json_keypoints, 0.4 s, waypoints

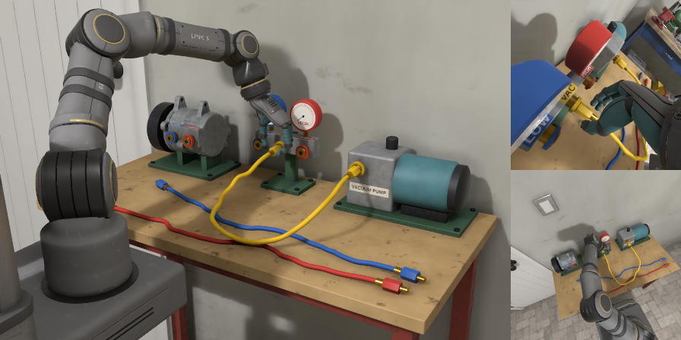R 549 -35 114, 13 24 -96, -6 -97 -25, 30, tips 13 18 104, 18 61 105, 4 61 105. Base. Camera -489 -689 513, 78 53 -35, 55 -83 -2
{"arm": {"points": [533.8, -64.1, 229.1, 550.6, -11.0, 119.9, 547.3, -59.8, 107.3], "thumb": [12.8, 17.7, 104.0], "index": [17.7, 60.6, 105.5], "middle": [4.0, 60.9, 105.2]}, "base": [0.0, 0.0, 0.000]}

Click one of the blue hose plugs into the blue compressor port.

{"arm": {"points": [506.0, -24.2, 256.6, 514.9, 28.0, 146.1, 523.6, -19.8, 135.5], "thumb": [12.7, 17.9, 104.0], "index": [17.6, 60.4, 105.5], "middle": [4.3, 61.1, 105.0]}, "base": [0.3, 0.1, 0.001]}
